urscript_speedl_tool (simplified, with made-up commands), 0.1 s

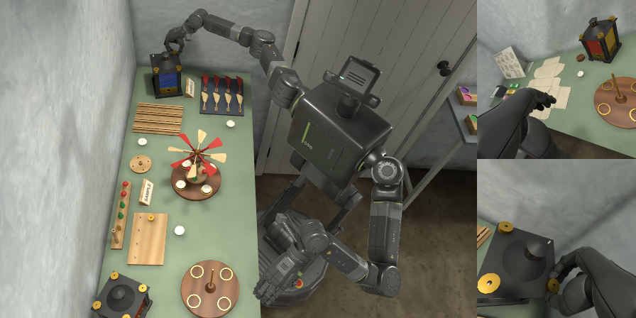R -159 1343 1533, 0 100 0, -98 0 20, 20, tips 15 29 124, 24 64 126, 6 64 125, -10 40 66, -21 39 59. L 223 1234 434, 0 100 0, 74 0 67, 96, tips 15 12 123, 21 -106 124, 4 -106 125, -13 -107 122, -28 -104 102. Base. Camera 1521, 8 81 57, 99 -10 0

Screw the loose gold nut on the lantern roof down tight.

right: speedl(in_tool([-0.001, 0.004, 0.005, -0.03, 0.00, 0.90]), a=5)
right: rq_move(248)
right: set_thumb([0.016, 0.119, -0.040])
right: set_index([-0.009, -0.065, -0.023])
right: set_middle([-0.005, -0.052, -0.020])
right: set_ring([0.000, 0.000, -0.015])
right: set_little([-0.002, -0.002, -0.020])
left: speedl(in_tool([0.000, 0.000, 0.000, 0.00, 0.00, 0.00]), a=5)
left: rq_move(0)
left: set_thumb([0.000, 0.000, 0.000])
left: set_index([0.000, 0.000, 0.000])
left: set_middle([0.000, 0.000, 0.000])
left: set_ring([0.000, 0.000, 0.000])
left: set_little([0.000, 0.000, 0.000])
set_base([0.000, 0.000, 0.00])
